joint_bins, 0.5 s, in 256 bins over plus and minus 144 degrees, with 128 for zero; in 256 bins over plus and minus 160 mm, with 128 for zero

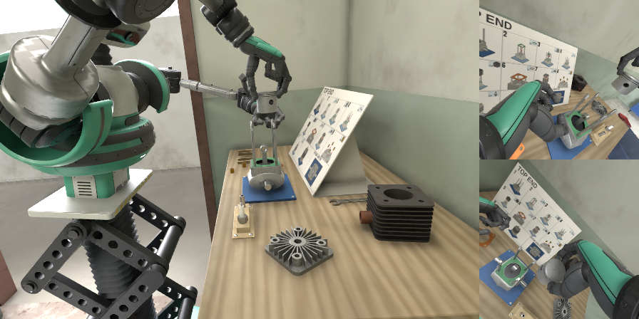R joints 132 27 -95 110 88 -77 73, 438 36 291, 0 0 -100, 97 23 0, 44, tips 15 13 124, 24 74 125, 6 71 125, -10 42 56, -22 41 51. L joints 21 97 -29 114 165 -35 -15, 444 228 173, -14 -87 -47, -99 16 -1, 13, tips 17 -27 106, 17 -67 108, 6 -44 74, -10 -40 66, -22 -39 59. Torso joints 248. Base. Camera 387 -666 347, -5 95 -30, 100 2 -9

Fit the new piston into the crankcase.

129 112 126 120 128 121 148 79 128 128 128 128 128 128 128 128 128 128 128 128 128 128 128 128 128 128 128 128 128 128 35 128 128 128 128 128 128 128 128 128 128 128 128 128 128 128 128 128 128 128
